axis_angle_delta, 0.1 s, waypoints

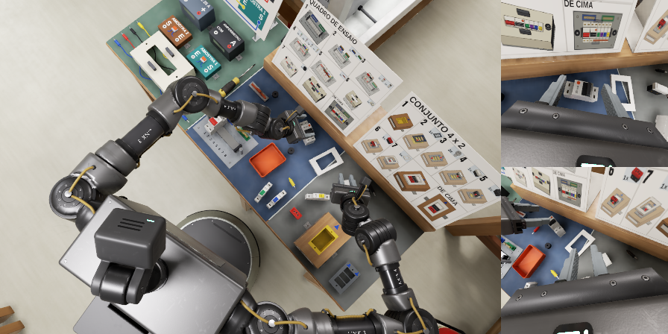R 563 -283 1061, 64 30 -71, 42 -91 0, 24. L 679 -74 977, 61 -42 -67, -57 -82 0, 66. Base. Camera 218 -131 2184, 17 12 -98, 55 -83 0

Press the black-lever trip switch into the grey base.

right position: 0.0 0.0 0.0
left position: 0.2 -0.1 -1.1; rotation: -0.90 0.16 0.41 0.3
